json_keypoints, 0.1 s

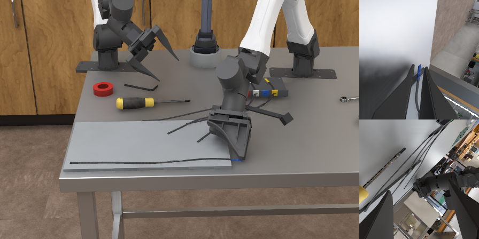R 253 -93 81, 46 75 -47, -42 65 63, 75. L 565 123 9, 82 -14 -56, 55 -11 83, 14. Camera 1754 105 754, -87 -9 -48, -10 99 -1
{"right": {"points": [197.8, -183.2, 138.0, 272.7, -124.0, 51.2, 232.9, -62.0, 111.1]}, "left": {"points": [466.5, 140.4, 75.6, 573.9, 121.4, 22.7, 555.4, 125.0, -5.3]}}

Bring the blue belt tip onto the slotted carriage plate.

{"right": {"points": [197.6, -183.1, 137.9, 272.4, -123.8, 51.0, 232.6, -61.9, 111.0]}, "left": {"points": [473.1, 139.1, 75.3, 580.5, 120.2, 22.4, 561.7, 123.9, -5.9]}}
